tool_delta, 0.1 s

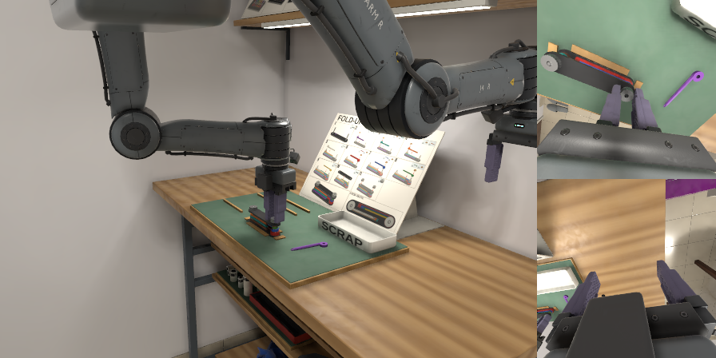R 466 228 780, 0 100 0, 51 0 -86, 94. L 17 384 1013, 0 100 0, 70 0 -71, 21. Base. Camera 452, 0 28 96, 100 0 0

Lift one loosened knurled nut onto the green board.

R500500500 L500500497500500500496 B500500500
